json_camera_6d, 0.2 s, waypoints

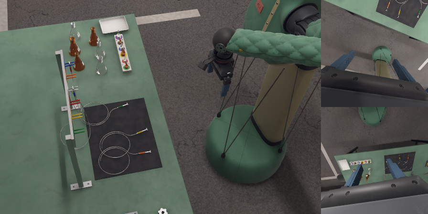R 67 -484 1753, -2 62 78, 33 74 -58, 70. L 209 -95 1544, -3 60 80, -34 -76 56, 110. Camera 1631, 3 -60 -80
{"right": {"position": [0.067, -0.484, 1.753], "rotation": [0.943, -0.247, 0.225, 0.333, 0.741, -0.583], "gripper": 0.070}, "left": {"position": [0.209, -0.095, 1.544], "rotation": [-0.940, 0.256, -0.226, -0.341, -0.758, 0.556], "gripper": 0.110}}

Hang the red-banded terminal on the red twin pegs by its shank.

{"right": {"position": [0.047, -0.462, 1.754], "rotation": [0.954, -0.218, 0.208, 0.301, 0.672, -0.676], "gripper": 0.030}, "left": {"position": [0.209, -0.095, 1.543], "rotation": [-0.940, 0.256, -0.227, -0.341, -0.758, 0.557], "gripper": 0.110}}
